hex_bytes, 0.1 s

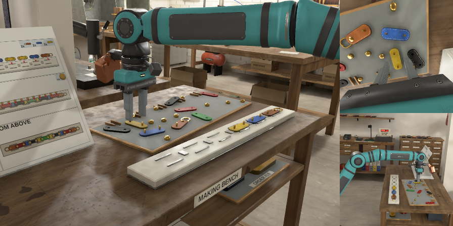R -83 289 849, 0 100 0, -60 0 -80, 40. Camera 333, 1 32 95, 100 -2 0

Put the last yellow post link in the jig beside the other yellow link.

80080082F800800800A2C
